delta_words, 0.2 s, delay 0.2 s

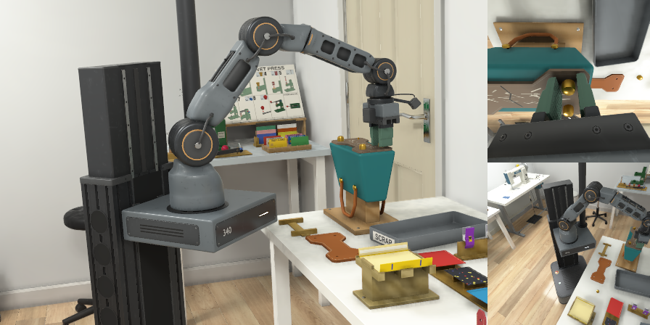R 355 302 1858, 1 100 -1, 41 -1 -91, 25. Base. Camera 543, -1 18 98, 100 6 0

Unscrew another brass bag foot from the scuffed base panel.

R left 1 ccw 2 close 25 B500500500
